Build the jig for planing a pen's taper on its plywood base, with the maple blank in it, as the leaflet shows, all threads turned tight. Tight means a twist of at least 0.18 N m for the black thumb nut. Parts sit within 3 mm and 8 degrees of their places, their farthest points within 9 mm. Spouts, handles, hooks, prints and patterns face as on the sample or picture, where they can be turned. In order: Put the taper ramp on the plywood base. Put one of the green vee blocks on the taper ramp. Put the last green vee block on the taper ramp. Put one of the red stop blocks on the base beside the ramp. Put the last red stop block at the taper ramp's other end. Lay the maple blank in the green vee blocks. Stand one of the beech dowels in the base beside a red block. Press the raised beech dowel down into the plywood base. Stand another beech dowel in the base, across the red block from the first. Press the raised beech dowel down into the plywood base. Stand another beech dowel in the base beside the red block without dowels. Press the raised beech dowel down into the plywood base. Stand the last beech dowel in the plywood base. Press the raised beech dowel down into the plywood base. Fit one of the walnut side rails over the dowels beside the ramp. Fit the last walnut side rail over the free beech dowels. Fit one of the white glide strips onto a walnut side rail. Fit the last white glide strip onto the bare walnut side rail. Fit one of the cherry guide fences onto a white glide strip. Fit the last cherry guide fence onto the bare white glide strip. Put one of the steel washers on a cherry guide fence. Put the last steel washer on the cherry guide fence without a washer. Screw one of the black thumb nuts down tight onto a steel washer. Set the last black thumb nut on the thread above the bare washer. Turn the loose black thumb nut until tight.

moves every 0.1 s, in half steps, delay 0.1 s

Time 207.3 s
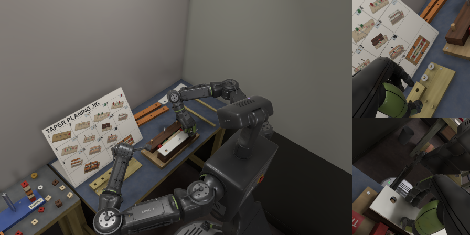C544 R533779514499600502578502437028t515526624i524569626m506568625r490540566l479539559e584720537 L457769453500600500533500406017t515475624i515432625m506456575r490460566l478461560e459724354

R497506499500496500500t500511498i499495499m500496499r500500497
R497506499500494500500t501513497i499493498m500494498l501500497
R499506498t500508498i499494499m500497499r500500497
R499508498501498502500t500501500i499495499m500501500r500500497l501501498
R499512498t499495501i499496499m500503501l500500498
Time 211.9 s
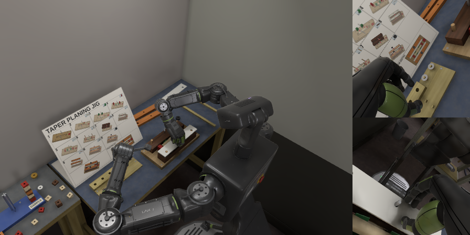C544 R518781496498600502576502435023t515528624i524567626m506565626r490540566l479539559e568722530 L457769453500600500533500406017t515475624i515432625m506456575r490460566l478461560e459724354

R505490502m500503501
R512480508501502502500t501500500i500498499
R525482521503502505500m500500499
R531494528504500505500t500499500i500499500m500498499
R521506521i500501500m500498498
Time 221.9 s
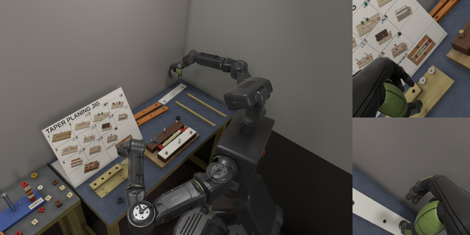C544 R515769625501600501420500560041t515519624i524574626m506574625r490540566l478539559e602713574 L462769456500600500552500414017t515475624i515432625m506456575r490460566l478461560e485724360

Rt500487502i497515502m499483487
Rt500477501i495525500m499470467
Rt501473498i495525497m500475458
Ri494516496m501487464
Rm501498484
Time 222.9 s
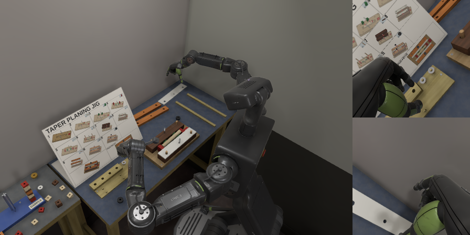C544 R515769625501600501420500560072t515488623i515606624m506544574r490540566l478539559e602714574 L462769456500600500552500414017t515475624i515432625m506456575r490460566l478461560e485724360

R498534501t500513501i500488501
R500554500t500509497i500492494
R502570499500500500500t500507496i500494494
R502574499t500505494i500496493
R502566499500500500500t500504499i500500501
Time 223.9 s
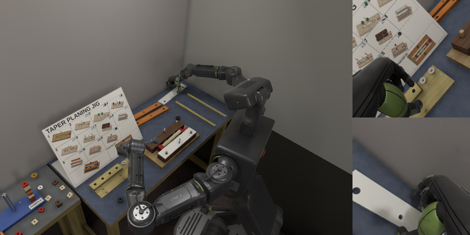C544 R515794626502600500419502559038t515510618i515584619m506543574r490540566l478539559e597724574 L462769456500600500552500414017t515475624i515432625m506456575r490460566l478461560e485724359

Rt500496499m500500501r500500501
Ri499506500l500500501
hold
R500496496e494494501
hold
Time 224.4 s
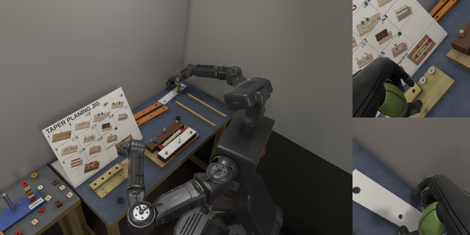C544 R515794626502600500419502559041t516509617i515586618m506543574r490540566l479539559e597723574 L462769456500600500552500414017t515475624i515432625m506456575r490460566l478461560e485724359

R500496496
hold
hold
R502508499
R500522500501500502500
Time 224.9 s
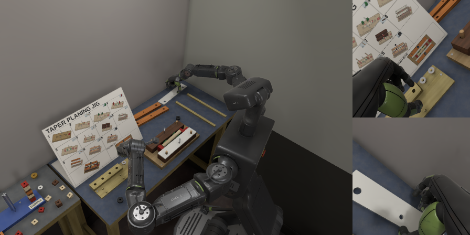C544 R515795626502600500419502559041t516508617i515585618m506543574r490540566l479539559e596723574 L462769456500600500552500414017t515475624i515432625m506456575r490460566l478461560e485724360

R499526498
R501526497
R501520497
R501516497
R501506497
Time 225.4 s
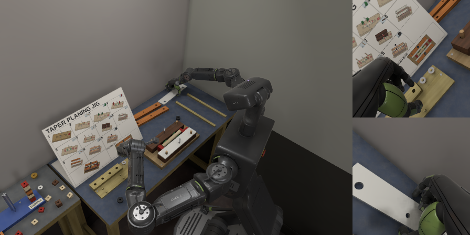C544 R514802626501600501419501559041t516508617i515585618m506543574r490540566l479539559e595726574 L462769456500600500552500414017t515475624i515432625m506456575r490460566l478461560e485724360

hold
hold
hold
R502510499t500505493i501495493
R502518499t500505492
R503518496t500505493i501495493
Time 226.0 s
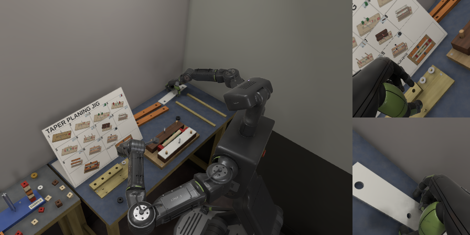C544 R514803626501600501419500559037t516511614i515583615m506543574r490540566l479539559e595727574 L462769456500600500552500414017t515475624i515432625m506456575r490460566l478461560e485724360

Rt501504495i501495495
Rt501504497i501494497
Rt501504498i500499500
R503498496t500502500i500498501m500500499r500500499
R503490496t499503500i500496500m500500498r500500498l500500498
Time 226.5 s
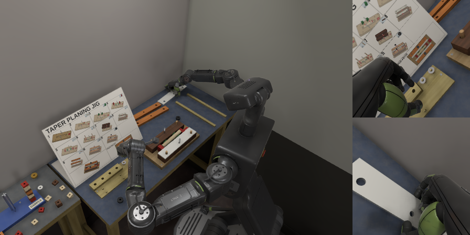C544 R514804626501600501419500559031t517516607i516579608m506543574r490540566l479539559e594728573 L462769456500600500552500414017t515475624i515432625m506456575r490460566l478461560e485724360

R502480499i500495499m500500497r500500497
R502466499t500504500m500500497l500500497
R501456497t500504499m500500497r500501498
R501456497t500505499i501496499m500500497r500501498l500501498
R501460497t500506499i501495499r500501498e503478501
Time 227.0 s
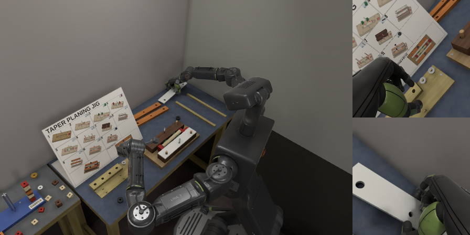C544 R515798626501600501419501559030t516516608i516578609m506544570r490541563l478539556e596726574 L462769456500600500552500414017t515475624i515432625m506456575r490460566l478461560e485724360

R501476497i501494499m500500498r500501498l500501498
Rt500507498i500493498m500500498r500501498
hold
R501496497t500508498i501492497m500501498r500500498l501500499
R502494495500498500500t501510498i502490496m500501498l501500498
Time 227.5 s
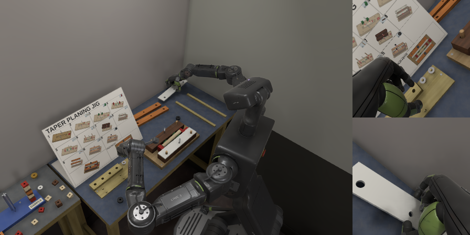C544 R514794626502600501419501559030t516516608i516578609m506544567r490542560l478541554e597723574 L462769456500600500552500414017t515475624i515432625m506456575r490460566l478461560e485724359

R500486480501486502500i502489496m500501498r499501498l500501498
R498476463501472502500t501511497m500500498r499501498
R496466444500456500500
R495458427498442501500t500513497i502488496m500500498r500500498l500500499
R494454417498434501500
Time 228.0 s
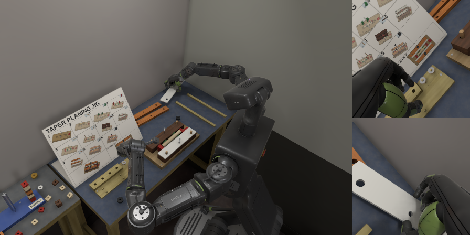C544 R514788617501600501407501536030t517517608i516578608m506544564r490543557l478541552e601722575 L462769456500600500552500414017t515475624i515432625m506456575r490460566l478461560e485724359

R493452415498432501500
R493454413498430501500e496496502
R493460415497430499500e483494497
R491470414497430499500e472496497
R493480413496430500500e466502498
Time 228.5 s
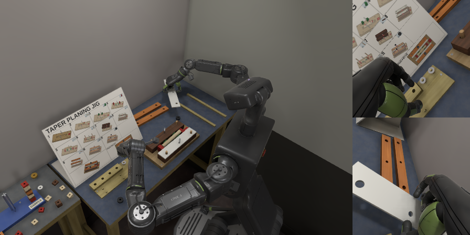C544 R511777592501600500406501466030t516517608i517578608m506545563r490542556l478541551e602721575 L462769456500600500552500414017t515475624i515432625m506456575r490460566l478461560e485724360

R493488413496432500500e459506497
R493496415497432499500e453508493
R493498415499430498500e446506492
R493498415499430498500e439504488
R493498415496432497500e436500486
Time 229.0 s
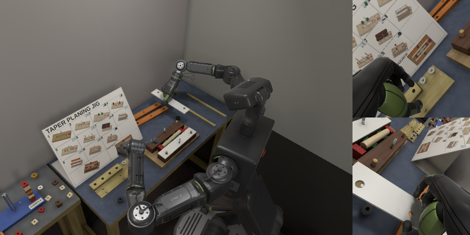C544 R509776568503600499447501415030t516517608i517578608m506545563r490542556l478541551e590722573 L462769456500600500552500414017t515475624i515432625m506456575r490460566l478461560e485724360

R493498415496432497500
R493498415499432498500
R493498415499432498500
R494498417499432498500
R494498417499432498500e428498463
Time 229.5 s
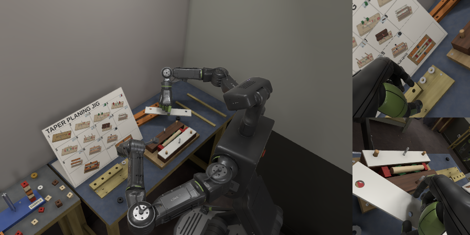C544 R507776545505600500511500401030t516517608i517578608m506545563r490542556l478541551e572723566 L462769456500600500552500414017t515475624i515432625m506456575r490460566l478461560e485724359

R494498417499432498500e425492458
R492496416501434497500
R493498419501436497500
R497498427499440498500
R499504445500456500500
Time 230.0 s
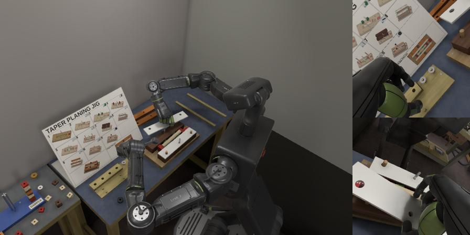C544 R504776522506600504567499426030t516517608i517578608m506545563r490542556l478541551e553722554 L462769456500600500552500414017t515475624i515432625m506456575r490460566l478461560e485724359

R500508467500474500500
R502506486500488500500
hold
hold
hold
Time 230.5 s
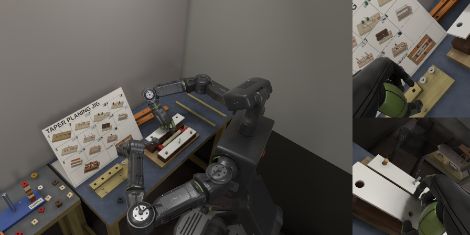C544 R504777518506600505576499435030t516517608i517578608m506545563r490542556l478541551e550723550 L462769456500600500552500414017t515475624i515432625m506456575r490460566l478461560e485724360

hold
hold
R504498503
hold
R504500503
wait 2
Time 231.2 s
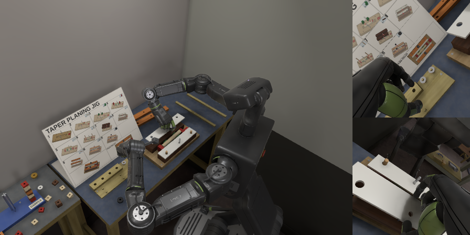C544 R504777518506600505576499435030t516517608i517578608m506545563r490542556l478541551e550723551 L462769456500600500552500414017t515475624i515432625m506456575r490460566l478461560e485724359

hold
R504498500
R504502500499502503500
R504506500e501498502
R504508500
R504508500
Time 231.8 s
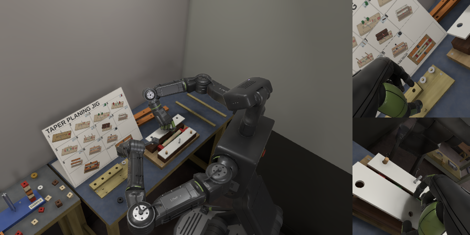C544 R504779518505600505575500434030t516517608i517578608m506545563r490542556l478541551e551723551 L462769456500600500552500414017t515475624i515432625m506456575r490460566l478461560e485724359

R504508500
R503508501
R503508501
R504508503
R504508503
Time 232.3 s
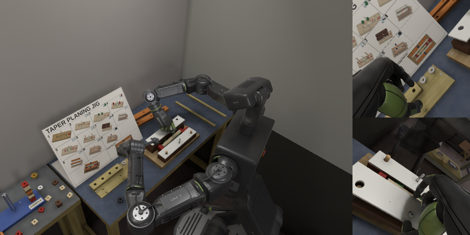C544 R504782518505600505575500434030t516517608i517578608m506545563r490542556l478541551e551725551 L462769456500600500552500414017t515475624i515432625m506456575r490460566l478461560e485724359

R503508501
R503508501
R503508501
R503498501
hold
hold
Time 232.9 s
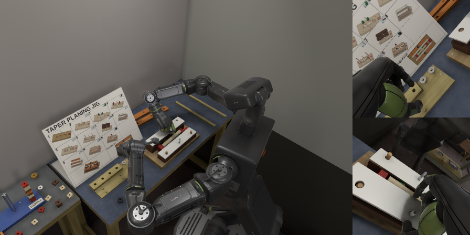C544 R504784518505600505575500434030t516517608i517578608m506545563r490542556l478541551e551726551 L462769456500600500552500414017t515475624i515432625m506456575r490460566l478461560e485724359

hold
R504498500
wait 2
R504500500
R504502500502500504500
R504504500
R504508500502500504500
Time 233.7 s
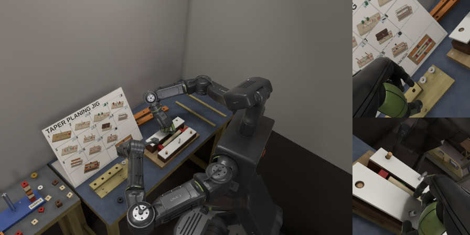C544 R504784518503600506575501434030t516516608i517578608m506545563r490542556l478541551e552726552 L462769456500600500552500414017t515475624i515432625m506456575r490460566l478461560e485724359

hold
R503498501500500500500
R503496501499500498500
hold
hold
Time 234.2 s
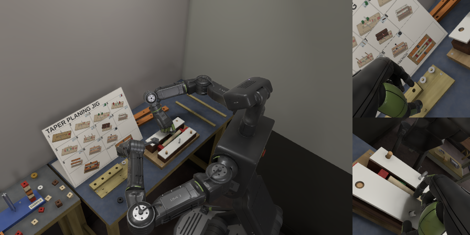C544 R504784518503600506575502434030t516516608i517578608m506545563r490542556l478541551e552726552 L462769456500600500552500414017t515475624i515432625m506456575r490460566l478461560e485724359

hold
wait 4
R502500499501498502500
R502502499504498503500
R503504501504500505500
R503506501
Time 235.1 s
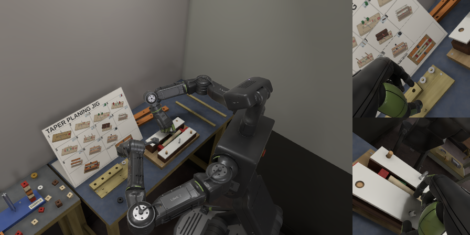C544 R504784518501600507576504435030t517517608i517578608m506545563r490542556l478541551e552726552 L462769456500600500552500414017t515475624i515432625m506456575r490460566l478461560e485724359

R503506501501500502500
hold
hold
R503498501
hold
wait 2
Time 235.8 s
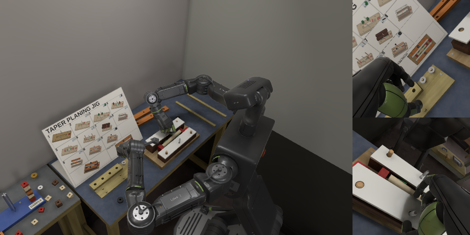C544 R504784518500600508576505435030t517517608i517578608m506545563r490542556l478541551e552726552 L462769456500600500552500414017t515475624i515432625m506456575r490460566l478461560e485724360

Rt501511497i501489497r500501499
Rt500505499i500495499
Rt500499500i500500501r500499500
Rt500497501i500503504r500499500
Rt499495503i500503507
Rt499491510i500507511m500499504r500499502l501499502
Rt499494509i499506508m500500506r500499506l501497503
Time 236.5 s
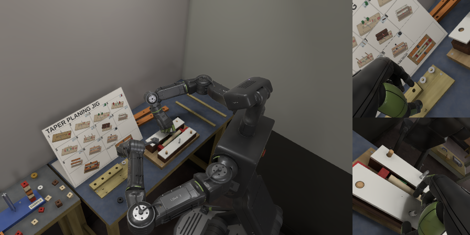C544 R504784518500600508576505435035t516513610i516581614m506545563r490542556l478541551e552726552 L462769456500600500552500414017t515475624i515432625m506456575r490460566l478461560e485724359

Ri499503502m500500506r500499505l501498505
Rm500500506
Rm500499505r500500502
Rt500500499m500499504r500500502l500500502
Rr500500502
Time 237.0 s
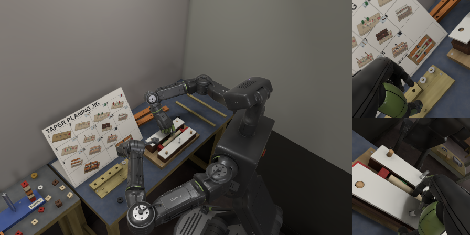C544 R504784518500600508576505435041t515508618i515585618m506543572r490541562l479539556e552726552 L462769456500600500552500414017t515475624i515432625m506456575r490460566l478461560e485724359

Rm500500501r500500502l500500502
Rt500501499i500498498r500499503l500500502
R503486501t501512490i501488490
R503470501t501512490
R501474497t501510491i501490492
R497492495498500501500t501506497i501493498
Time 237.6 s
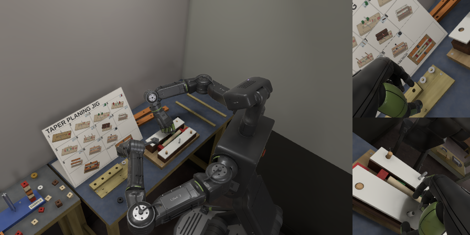C544 R504781518500600508576505435027t516518610i516575610m506543574r490540566l478539559e552724552 L462769456500600500552500414017t515475624i515432625m506456575r490460566l478461560e485724359

R492504493496500502500t501509499
R492506493496500502500t501508500i501495500
R492504493t500505500
R494504492496500502500t499497499i500496499r500501499
R495504494t500499500i500497500r500501500
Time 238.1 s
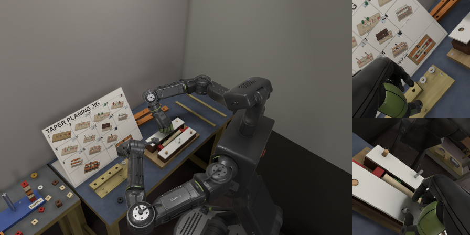C544 R502782516499600506576504435012t517528607i518567608m506543574r490540566l478539559e550725551 L462769456500600500552500414017t515475624i515432625m506456575r490460566l478461560e485724359

R495504494496500502500t500501500i500498500
R494504492496500500500
R492504493t500502499i500497499
R496508497498500501500t500499500i500500501
R502514499t500501500i500501500
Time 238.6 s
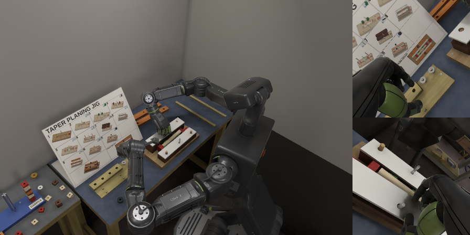C544 R499783514499600502575502434010t517529606i518564607m506543574r490541566l478539559e548727548 L462769456500600500552500414017t515475624i515432625m506456575r490460566l478461560e485724359

R502514499i500501500
R502516499i500501501
R499518498
R498518496i499501502
R500520496t500499502
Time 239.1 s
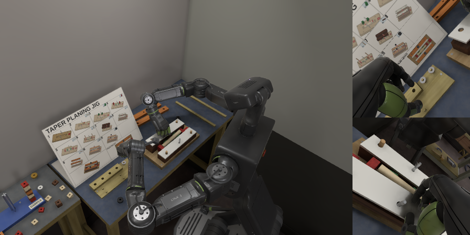C544 R499785514498600502575503434008t518530605i518564607m506543574r490541566l478539559e548728547 L462769456500600500552500414017t515475624i515432625m506456575r490460566l478461560e485724360

R500524496
R500526496t499498503i499502503
hold
Ri499503504
hold
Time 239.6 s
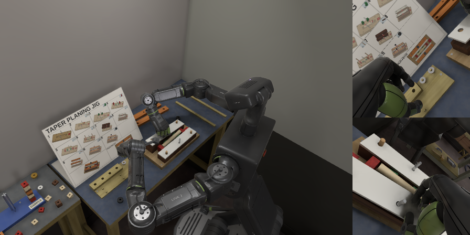C544 R498786513498600502575503434008t519530605i518563606m506543574r490541566l478539559e548729547 L463769456500600500552500414017t515475624i515432625m506456575r490460566l478461560e485724360

Ri498504504
R501524497t498497504i498504505
R503524501
R505526502t498497504i498505505e504504503
R505522502i498504504
R505510502
Rt500499500
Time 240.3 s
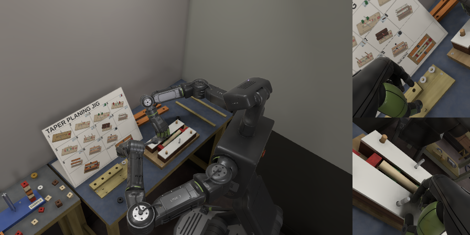C544 R498789513499600502576502435011t517528608i517565609m506543574r490541566l478539559e548729547 L462769456500600500552500414017t515475624i515432625m506456575r490460566l478461560e485724359

R505510502i499504502
Rt500500499
hold
R505510502
R505516502t500501499
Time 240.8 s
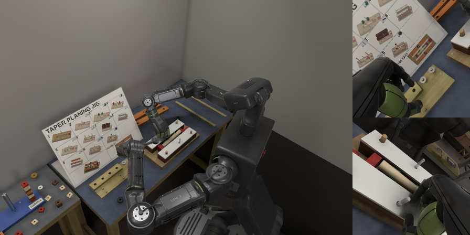C544 R498789513499600502576502434011t517528607i518564608m506543574r490541566l478539559e548729547 L462769456500600500552500414017t515475624i515432625m506456575r490460566l478461560e485724360

R503522501
R504522503
hold
Rt501501500
Ri498505504
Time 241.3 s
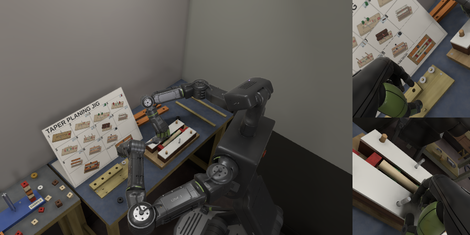C544 R499789513499600501576502434010t517529606i518564607m506543574r490541566l478539559e547730547 L462769456500600500552500414017t515475624i515432625m506456575r490460566l478461560e485724360

R504516503t500492501i497513504
R505496502t500489501i497518503
R504476500t499487502i496519503
R504464498t499493500i497515501
R504464500t499499500i500499499
Rt500502499i501493498
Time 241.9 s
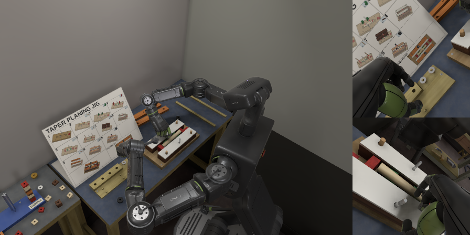C544 R498784513499600502575502434032t516517607i515584610m506543574r490541566l478539559e548727548 L462769456500600500552500414017t515475624i515432625m506456575r490460566l478461560e485724359

Ri501491498
R503502501
hold
Ri500499500
hold
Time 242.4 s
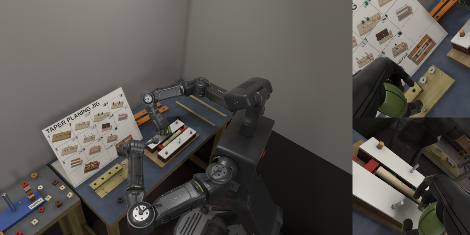C544 R499783513499600502575502434025t516519606i516575608m506543574r490541566l478539559e548727548 L462769456500600500552500414017t515475624i515432625m506456575r490460566l478461560e485724359

hold
Rt500498505i500504507m499500506
Rt502490513i501514515m499503523
Rt500479517i505525516m499525544
Rt498474512i505522510m500557544
Rt498479504i506515502m501559527
Rt498488500i504506500m502540508
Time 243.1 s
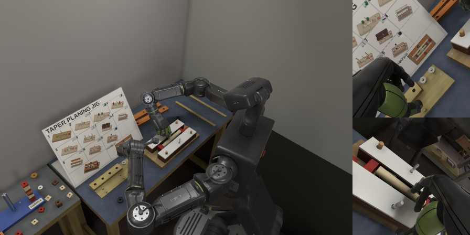C544 R499783513499600502575502434079t516496624i520601625m505579624r490541566l478539559e548727548 L462769456500600500552500414017t515475624i515432625m506456575r490460566l478461560e485724359

Rt500495499i503503499m501516500
hold
Ri500501500
R502496504500504500500t500508501i500491501m500493499
R497492512500516500500t500511501i500484501m500488499
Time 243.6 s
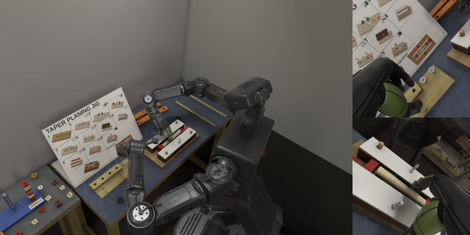C544 R499783513499600502575502434096t515488623i524606624m506606626r490541566l478539559e548727548 L462769456500600500552500414017t515475624i515432625m506456575r490460566l478461560e485724359

R492488521500532500500t499515501m500489500
R487480533500550500500t499512500i500489500m500487500e524492522
R482476542498562501500t500511500i500495500m500487500e531488530
R480474547499568503500t500506500i500494500m500494500e536486534
R480476547500572500500t500504500m500495500e538490533
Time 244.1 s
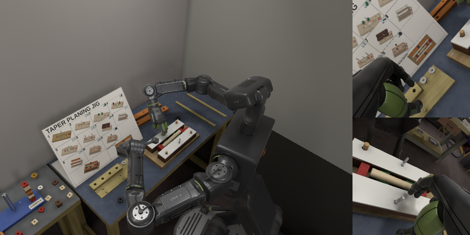C544 R494779522500600502541502409064t515507624i524586625m506586625r490541566l478539559e555725555 L462769456500600500552500414017t515475624i515432625m506456575r490460566l478461560e485723359

R479472545500572500500t500504500m500499500
R479478545500570500500t501511499i499496500m500495499r500500498l501501498
R477482546501570502500t500503500i500497500m500498500r500499500l501500500
R478490548501572502500t500498500i500500501m500500501e539490526
R480494547498572501500i500502500m500501501r500500501e538488524
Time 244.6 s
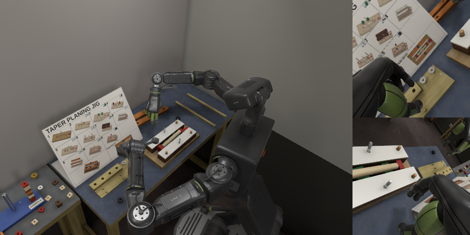C544 R488774533501600503480503402051t515516624i523581625m506582625r490541565l479539558e564723562 L462769456500600500552500414017t515475624i515432625m506456575r490460566l478461560e485724359

R480496547498572501500l500500501
R479498545501572502500
R479498545501572502500
R478498543500570500500e521480508
R479500545500572500500e511474504
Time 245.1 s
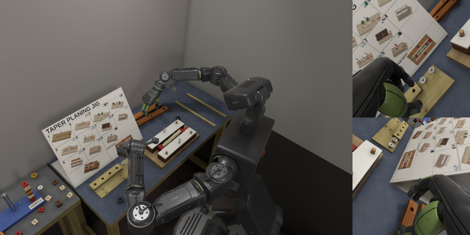C544 R481773548501600501418502443057t515511624i523583625m506583626r490540566l479539560e575718568 L462769456500600500552500414017t515475624i515432625m506456575r490460566l478461560e485724359

R477504546501572502500e504474500
R479512545501572502500e496474495
R478524543500572500500e482478489
R478532543500572500500e473484484
R477536546501574502500
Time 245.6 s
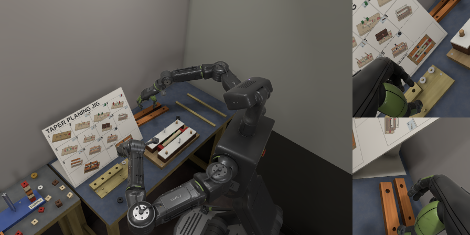C544 R475776559501600501400501501057t515511624i523583625m506583626r490540566l479539560e574713567 L462769456500600500552500414017t515475624i515432625m506456575r490460566l478461560e485724359

R477540546501572502500
R478540543500570500500
R481538540500564500500
R487530528503548501500
R494524516502530499500
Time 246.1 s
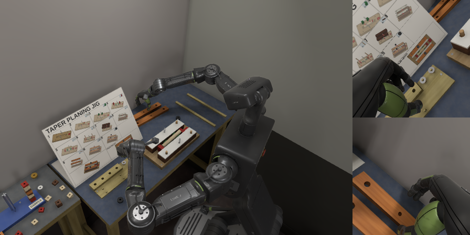C544 R468788572500600501424499565057t515511624i523583625m506583626r490540566l479539560e560716559 L462769456500600500552500414017t515475624i515432625m506456575r490460566l478461560e485724359

R499512507500514500500
R503504501
hold
hold
R512500492504500494500e495490494
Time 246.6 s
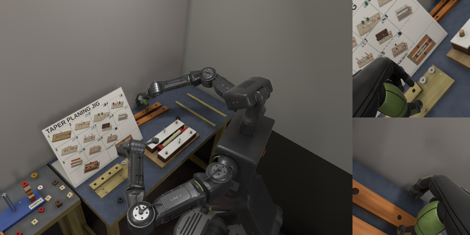C544 R467791574500600501430499572057t515511624i523583625m506583626r490540566l479539560e559717558 L462769456500600500552500414017t515475624i515432625m506456575r490460566l478461560e485724359

R523502483507500486500
R531502472510500480500
R536504468511500477500
R528508476509498481500
R520516486505498487500
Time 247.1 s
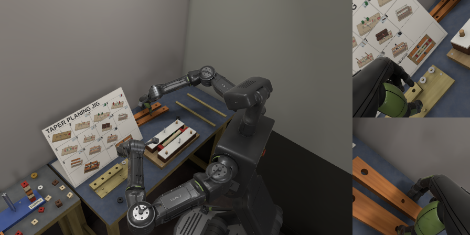C544 R475792568516598510430505571057t515511624i523583625m506583626r490540566l479539560e556714556 L462769456500600500552500414017t515475624i515432625m506456575r490460566l478461560e485724359

R512522492503500492500
R504522498
R493512510
R490508516
R493492514i502505501
